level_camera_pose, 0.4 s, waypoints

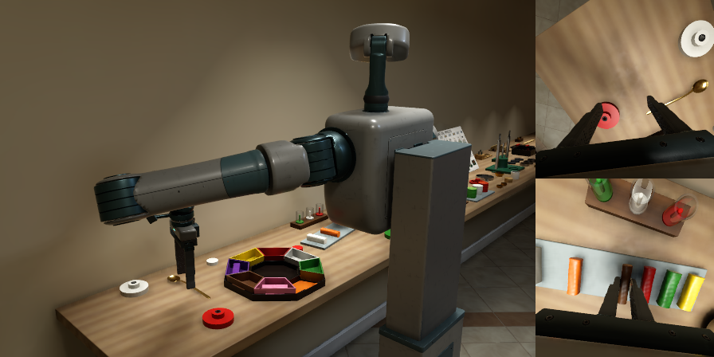R 311 715 1991, 0 100 0, 57 0 82, 20. L -249 641 1301, 0 100 0, -41 1 91, 95. Base. Camera 764, 0 26 97, 100 1 0
R578679748500600500557500582020 L438660575500600500459501591095 B500500500

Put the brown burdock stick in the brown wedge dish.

R567663733500600500527500596018 L438660575501600500459500591095
